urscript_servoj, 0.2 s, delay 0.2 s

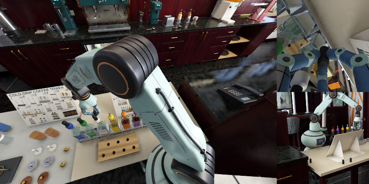R joints -36 31 91 1 57 106, 408 321 1005, -10 2 -99, 33 -94 -5, 12, tips 0 -14 146, 13 8 146, -12 6 146. Torso joints 305. Base. Camera 40 179 1552, 58 -26 -77, -41 -91 0
servoj([-0.6263, 0.5447, 1.5944, 0.0221, 0.9922, 1.8427])
rq_move(233)
set_thumb([0.000, -0.014, 0.146])
set_index([0.013, 0.008, 0.146])
set_middle([-0.012, 0.006, 0.146])
set_torso([0.305])
set_base([0.000, 0.000, 0.0000])

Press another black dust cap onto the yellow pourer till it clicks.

servoj([-0.6244, 0.3157, 1.6631, 0.0113, 1.1569, 1.8493])
rq_move(255)
set_thumb([0.000, -0.002, 0.140])
set_index([-0.003, -0.002, 0.137])
set_middle([0.003, -0.001, 0.137])
